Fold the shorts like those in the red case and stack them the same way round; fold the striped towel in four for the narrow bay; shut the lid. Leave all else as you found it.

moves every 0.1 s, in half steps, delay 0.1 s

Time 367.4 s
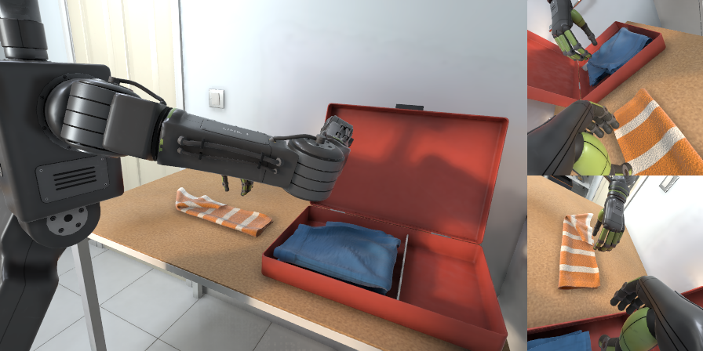C519 R532578461500600500461500592047t515516624i521578626m504579625r487579621l473581609e520531369 L478594501502600499412502547053t515487624i521419625m504419626r487418622l472416609e383537503

R448524557503534502500t500501500i500499500r500499500l500499500 L449502541498498496500
R448526557502534501500t500501500m500499500r500499500 L454502537498498496500
R452528555503534499500r500499500l500499500 L462502533498498496500
R458528549503534499500t500505500i500497500m500498500r500499500 L472502525498498496500
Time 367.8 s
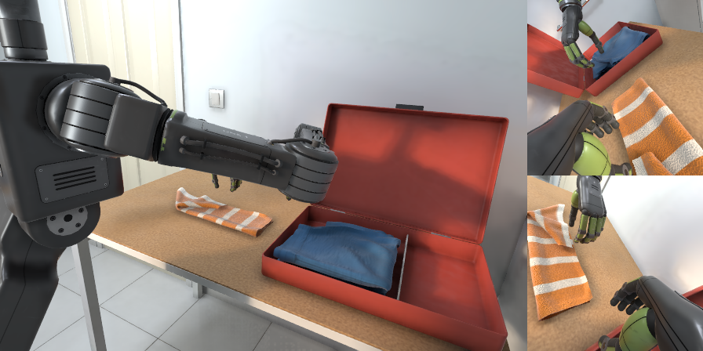C519 R522584473500600502486498599046t515516624i521577626m504578625r487578622l473580609e519534374 L468594510505600497411506546053t515487624i521419625m504419626r487418622l472416609e373539506

R462532547502534501500t500501500i500499500m500499500r500498500l499498500 L482502517498498496500
R464540548502532501500t500505500i500497500m500498500e483520548 L491504511
R463548550503528499500t499500500i500499500m500499500r500498500l500498500e478526552 L493510507
R464554548503526499500m500499500e471536552 L495514504
